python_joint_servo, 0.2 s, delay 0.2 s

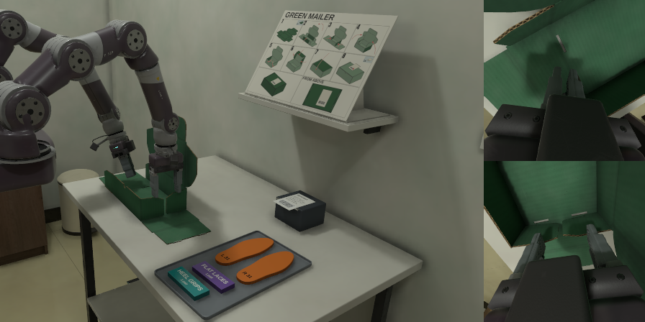R joints -12 51 11 96 -1 21 -75, 464 -104 87, 1 -1 -100, 100 -4 1, 68. L joints 7 23 78 52 51 27 -91, 460 161 55, 18 -33 -93, -63 -76 15, 12. Torso joints 764. Base. Camera -124 -1204 632, 59 73 -33, 79 -61 5
right.servo_j([-0.208, 0.898, 0.193, 1.676, -0.019, 0.370, -1.309])
right.gripper.move(0.068)
left.servo_j([0.126, 0.405, 1.367, 0.904, 0.882, 0.474, -1.581])
left.gripper.move(0.012)
torso.move(0.764)
base.move(0.000, 0.000, 0.000)

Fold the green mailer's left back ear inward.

right.servo_j([-0.205, 0.929, 0.189, 1.649, 0.003, 0.392, -1.338])
right.gripper.move(0.069)
left.servo_j([0.294, 0.440, 1.474, 0.684, 1.002, 0.603, -2.068])
left.gripper.move(0.000)
torso.move(0.762)
